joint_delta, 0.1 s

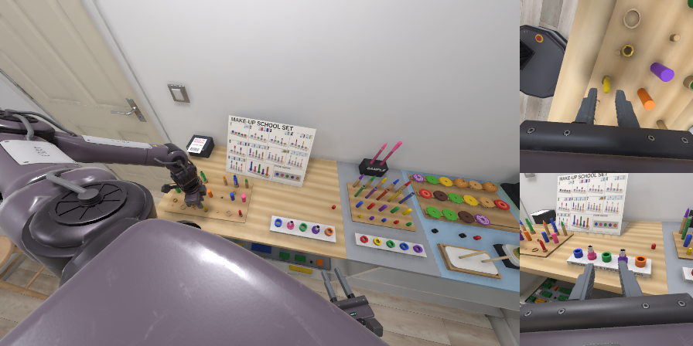R joints 23 62 -113 113 55 9 -144, 302 -103 143, 71 67 -22, 69 -73 0, 33. L joints 70 95 -113 110 -48 -12 51, 266 452 89, 0 -1 -100, 76 65 -1, 26. Torso joints 886. Base. Head 34 53. Camera 115 42 770, 50 33 -80, 55 -83 0

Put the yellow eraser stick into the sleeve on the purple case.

L496494497494507500500500 B500500500
